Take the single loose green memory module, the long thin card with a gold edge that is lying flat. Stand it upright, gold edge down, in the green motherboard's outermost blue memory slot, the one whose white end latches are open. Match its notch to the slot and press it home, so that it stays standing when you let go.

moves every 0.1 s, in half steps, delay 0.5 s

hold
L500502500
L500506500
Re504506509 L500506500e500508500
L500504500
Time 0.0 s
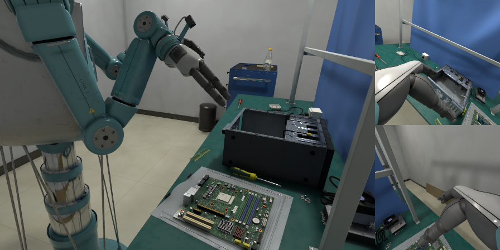C521 R515526380570571508511500401096t515488623i521606624m504606625e445554380 L505515519538554425414490450096t515512623i521394624m504394625e413533523

R502500502
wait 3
R500502500
R500510500e500510500 L500510500e497508505
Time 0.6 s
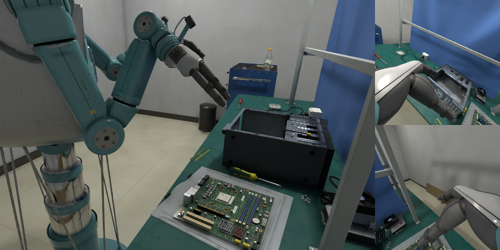C521 R515527380570571508511500401096t515488623i521606624m504606625e446555381 L505516519538554425414490450096t515512623i521394624m504394625e413534523

R502524500e503524504 L500526500e494522511
R505542503498500502500e503540504 L502542500e493538514
R507556505e498546500 L502552502e492546512
R505562503498502502500e493548497 L500554502e492548512
R504560501498500502500e495548497 L500550500e494546511
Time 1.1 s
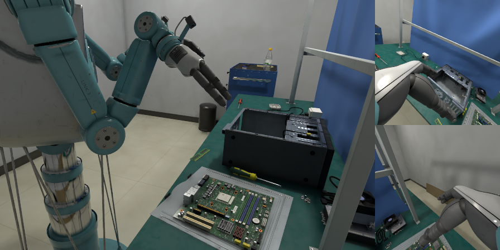C521 R515527380570571508511500401096t515488623i521606624m504606625e446555381 L505516519538554425414490450096t515512623i521394624m504394625e413534523

R504554501498500502500e500546500 L500544500e496544511
R505552503499500504500e504544501 L500542500e498542511
R505550503e505544503 L500540500e498542513
R504550501498500502500e505546503 L500538500e497542515
R504542501498500502500e513544505 L498530500e500538518
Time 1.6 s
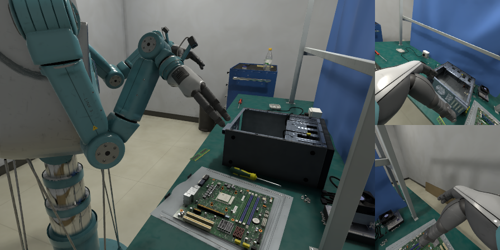C521 R516538380569572507511499401096t515488623i521606624m504606625e445564381 L505527520538554425414490450096t515512623i521394624m504394625e411544525

R502524502e516530507 L498516498e499524516
Le498506511
hold
hold
hold
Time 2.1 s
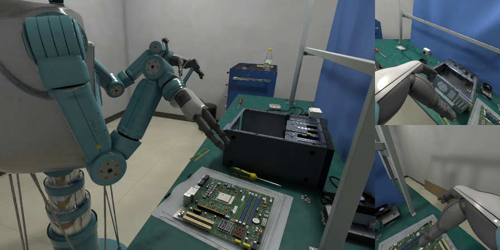C521 R517554381567574506511498401096t515488623i521606624m504606625e445576381 L505539520538554425414490450096t515512623i521394624m504394625e410555529

hold
Rm500498500
Ri498500500m500481499 L500500500
Ri496500500m500456485
Ri495500500m501444462
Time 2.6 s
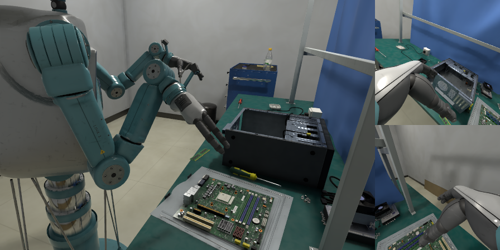C521 R517555381567574506511498401096t515488623i521606624m504606625e447580382 L504540519538554425414490450096t515512623i521394624m504394625e409558531

Ri496500500m502457456
Rm502480467
hold
Rm501498493
Rm500500495
Lm500502500
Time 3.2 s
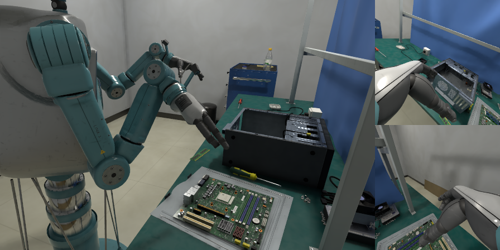C521 R518555381566574506511498401087t515488623i519605624m504575619e447580382 L505540519538554425414490450096t515512623i521394624m504394625e409558531

Li498500500m500519499
Li496500500m500544485
Li495500500m501556462
Li496500500m502543456
Lm502520467
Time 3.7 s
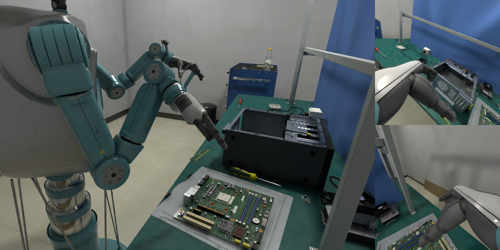C521 R517555381566574506511498401071t515488623i516605624m506543576e447580382 L505540519538554425414490450096t515512623i521394624m504394625e409558531

hold
Lm501502493
Ri500497501 Li500503501m500500495
Rt500506501i500489501 L503508495504504499500t500494501i500511501
Rt500511501i500484501 L505522487510510498500t500489502i500516500
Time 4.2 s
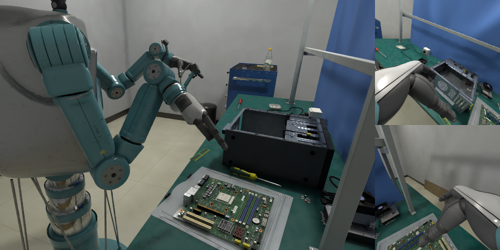C521 R517555381566574506511498401072t515488623i516605624m506544574e447580382 L505540519538554425414490450074t515512623i516395624m505451593e409558531

R500498500t500512501i500486500 L511538473518518498500t500488501i500514496
Rt500513500i500488500 L515554464524524497500t500489500i500512489
Rt500513500i500487500 L520562459526528497500t500490494i500512484
Rt500513500i500487500 L522566457528528496500t500489488i501511487
Rt500513500i500488500 L522566457528528496500t501488483i501509492
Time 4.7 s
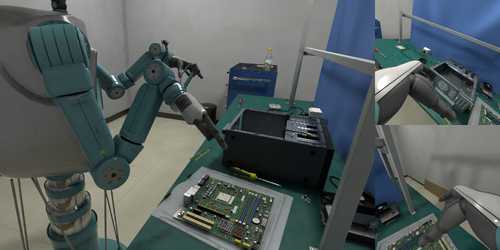C521 R517555381566574506511498401071t515488623i516604624m506544574e447580382 L505540519538554425414491450071t515512623i516396624m506457575e409558531

Rt500511500i500495500 L523568454528528496500t500490487i500502498
Rt500510500i500496500 L523568453528528496500t500493495i500502499
Rt500501500i500496500 L523566451528528496500t499496501i501507498m500500499
Rt501512498i501483497m500500498 L521566453528528496500t500500498i500502500m500501500
Rt500502500i499498500m500499500 L522566455528528498500t500499497m500501500
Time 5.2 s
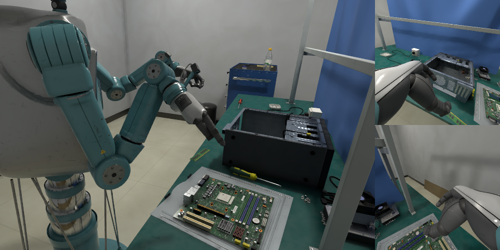C521 R517555381566574506511498401041t515507624i516581625m506544574e447580382 L508553511525567430406501467040t516494622i516421612m506456574e411560528

Rt500510499i500493499m500500499 L520566455528528498500t501500497m500500501
Rt499498501i499508502m500500501 L520566455528528496500t501497499
L518564460526528497500t501494499i501506498m500499499
L517562462528528496500t501488497i502512495m500500497
Ri500502500 L515562464528528496500t499500500i500501500m500500499
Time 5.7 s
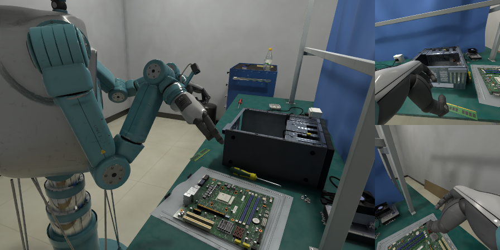C521 R517555381566574506511498401021t515520624i516568625m506544574e447580382 L513573498510584446401510497023t516482609i517430606m506456574e417560523

L512560469528528496500t500503501i499494502m500500501
L511558473528528496500
L509556476528528496500
L507548482524524497500t500501500
L502538489520520498500
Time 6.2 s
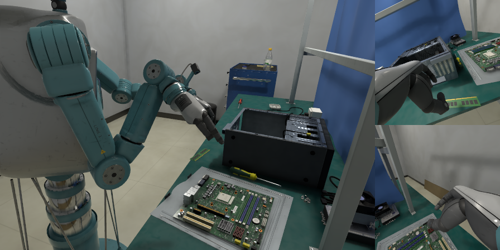C521 R517555381566574506511498401018t515524624i515570626m506544574e447580382 L518591488501595467404510525016t517476605i518433606m506456573e424560517

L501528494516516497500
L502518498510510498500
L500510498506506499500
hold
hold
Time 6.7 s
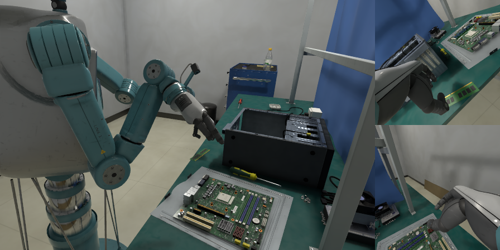C521 R517555381566574506511498401019t515523625i515570626m506544574e447580382 L520605482499599490412504548022t517479606i517428608m506456574e431558511

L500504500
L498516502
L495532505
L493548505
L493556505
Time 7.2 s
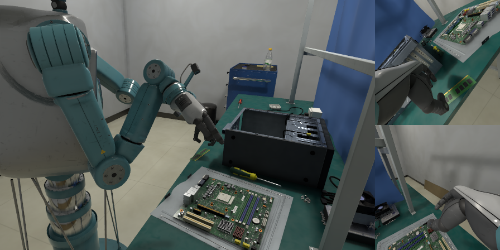C521 R517555381566574506511498401019t515523625i515570626m506544574e447580382 L521610481500600500418500557022t517479606i517427608m506456574e432558509

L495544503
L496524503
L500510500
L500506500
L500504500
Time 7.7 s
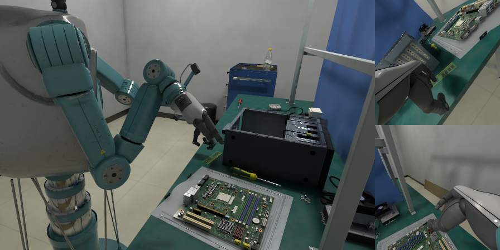C521 R517555381566574506511498401019t515523625i515570626m506544574e447580382 L520617482500600500418500557022t517479606i517427608m506456574e432559508

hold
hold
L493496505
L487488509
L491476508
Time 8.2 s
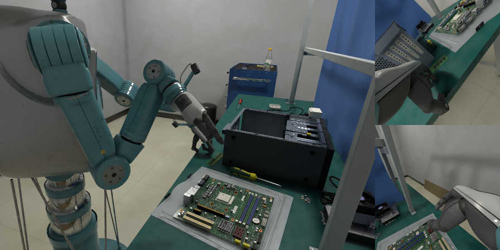C521 R517555381566574506511498401019t515523625i515570626m506544574e447580382 L519623483500600500418500557022t517479606i517428607m506456574e432560506

R500500500 L496468503
L500466500
L500472500
L500482500
hold
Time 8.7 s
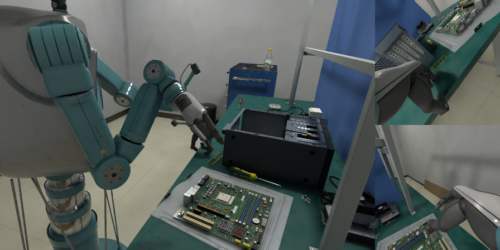C521 R517555381566574506511498401019t515523625i515570626m506544574e447580382 L518622484500600500418500557022t517479606i517427608m506456574e430561507

hold
hold
L500500500498502500500
hold
R502500502 L500500500500500500500
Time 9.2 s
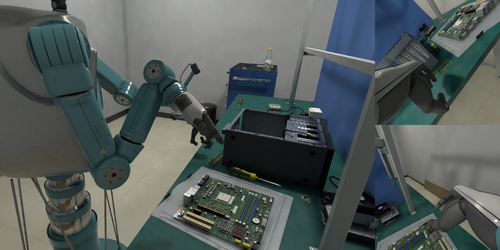C521 R518555381566574506511498401019t515523625i515570626m506544574e447580382 L517615484500600500418500557022t517479606i517427608m506456574e429560510

hold
hold
L504502497502500500500
L517506482507500496500
L533512463515500491500
L546522446520500486500
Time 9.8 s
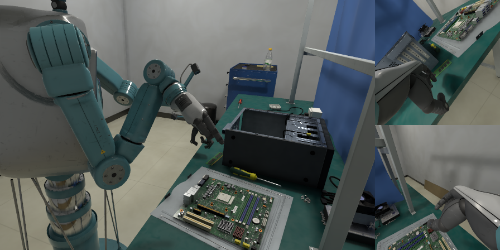C521 R518555381566574506511498401019t515523625i515570626m506544574e447580382 L518615484500600499418500558022t517479606i517427608m506456574e429560510

L551532441524500485500
L538530456518500488500
L522520477509500492500e520494476
L509514492e509496496
L507510495502500500500e510494498
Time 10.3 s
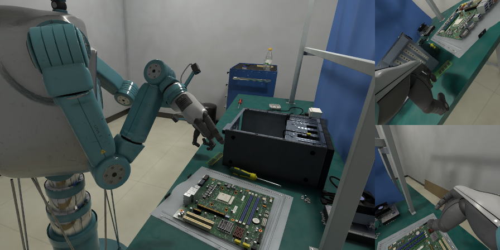C521 R518555381566574506511498401019t515523625i515570626m506544574e447580382 L521616480503600505418500558022t517479606i517427608m506456574e432559507

L502506498e504496499
L496506501i500496500e499500504
L487506507i499495501e490506510
L478506513i499495501e482510520
L471506518e475514526
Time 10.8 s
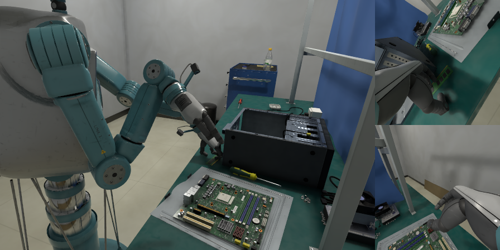C521 R517555381567574506511498401019t515523625i515570626m506544574e448581383 L529622472512598516418501558021t517479606i517430607m506456574e438558497

L468506523e471514528
L468506523i500501501
L471506520i500502501
L480506514i500502501
L489502508i500502500
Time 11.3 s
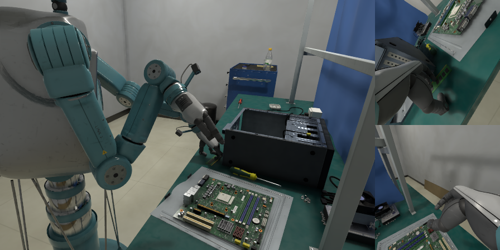C521 R518555381566574506511498401019t515523625i515570626m506544574e448581383 L527622473513598517418501558023t517479606i516425607m506456574e436559500

L493496505i500502500
L498490502
L509482504495500503500
L518478507487500507500
L525476511482500512500
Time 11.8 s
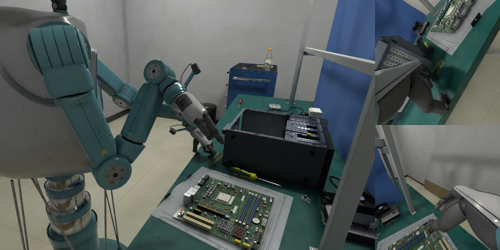C521 R518555381566574506511498401019t515523625i515570626m506544574e448581383 L521623478512598517418500558023t517479606i516426608m506456574e429562506

L529474513482500514500
L527474511484500511500
L520480506485500509500
L511488504
hold
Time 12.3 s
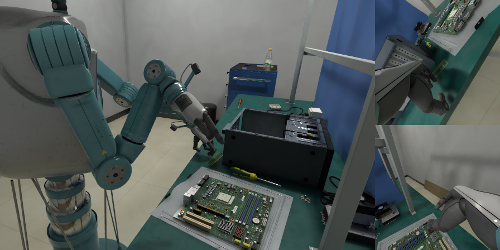C521 R518555381566574506511498401019t515523625i515570626m506544574e448581383 L521620479509599513418500558022t517479606i517428608m506456574e431561507

hold
hold
L502508487507500496500
L505514473515500491500
L508526458520500486500
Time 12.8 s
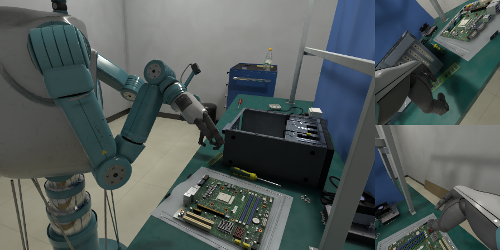C521 R518555381567574506511498401019t515523625i515570626m506544574e448581383 L527614480500600500418500558022t517479606i517428608m506456574e439553505

L509536455521500484500
L507534466516500487500
L504524481509500492500
L504514491
L505510493502500500500i500497499e509492494
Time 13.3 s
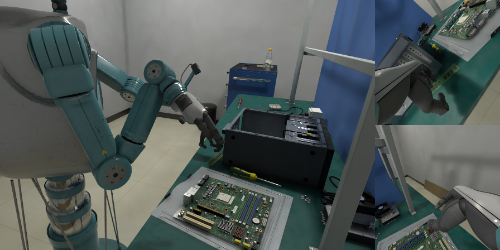C521 R518555381566574506511498401019t515523625i515570626m506544574e448581383 L528616477504600507418499558022t517479606i517428608m506456574e439554504

hold
Li499495500
Li499494501
Li499493501
Li499493502
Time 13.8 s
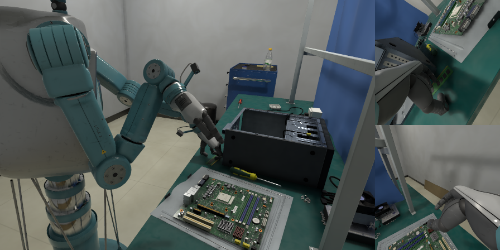C521 R517555381567574506511498401019t515523625i515570626m506544574e448580383 L529622472513598516418502558020t517479606i517431607m506456574e438558498

L501506496i499492502
L500506498i499491502
L498506498i499491503
L496506499i499491503
L494506501
L489506506i499492503
L482506512i499494503
L475508517i499497503
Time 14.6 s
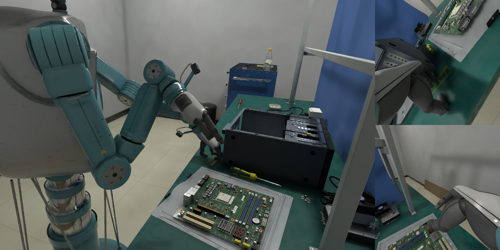C521 R518555381567574506511498401019t515523625i515570626m506544574e448580383 L529623472514598516418502558021t517479606i517430606m506456574e437557499

L470510522i500501502
L467512527i501505501
L468512525i501507500
L474512522i501508500
L481510516i501507500
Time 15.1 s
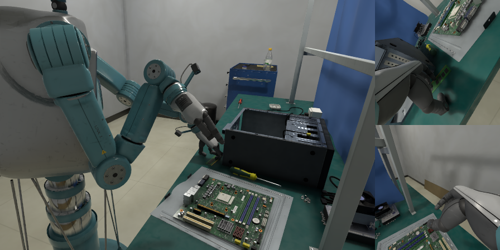C521 R518555381567574506511498401019t515523625i515570626m506544574e448580383 L527622472514598516418502558024t517479606i516422607m506456574e435558501

L488504511i501505499
L491498508i501504499
L497490505
L509482506495500505500
L518478509488500511500i500499500
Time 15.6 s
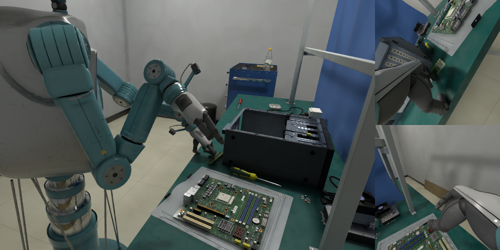C521 R518555381566574506511498401019t515523625i515570626m506544574e448580383 L520623477513598516418502558024t517479606i516424609m506456574e429562508

L527474511484500511500
L531472510482500512500
L527476511482500512500
L522480508485500509500
L511488506493500505500
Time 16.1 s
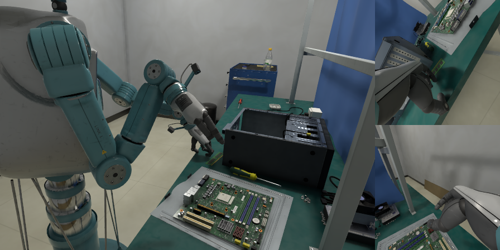C521 R518555381566574506511498401019t515523625i515570626m506544574e448580383 L519621479511598516418500558021t517479606i517429608m506456574e429561510

hold
hold
hold
L495504485507500495500
L488506470515500491500
